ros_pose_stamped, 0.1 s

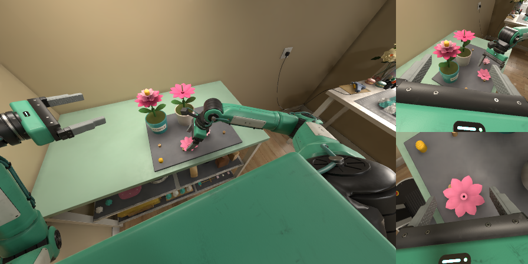R 475 -137 872, 17 44 -88, 93 -36 0, 100. L 499 139 1149, 45 -84 -29, -89 -43 -14, 110. Camera 123 -30 1400, 56 -25 -79, -40 -92 0
right_pose: {position: {x: 0.4752, y: -0.1375, z: 0.8721}, orientation: {x: -0.801, y: -0.547, z: -0.202, w: 0.139}}
right_gripper: {position: 0.0999}
left_pose: {position: {x: 0.4990, y: 0.1389, z: 1.1491}, orientation: {x: 0.658, y: -0.461, z: 0.531, w: 0.269}}
left_gripper: {position: 0.1100}

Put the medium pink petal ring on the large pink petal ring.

right_pose: {position: {x: 0.4753, y: -0.1376, z: 0.8700}, orientation: {x: -0.801, y: -0.546, z: -0.203, w: 0.140}}
left_pose: {position: {x: 0.4990, y: 0.1390, z: 1.1491}, orientation: {x: 0.658, y: -0.461, z: 0.532, w: 0.269}}
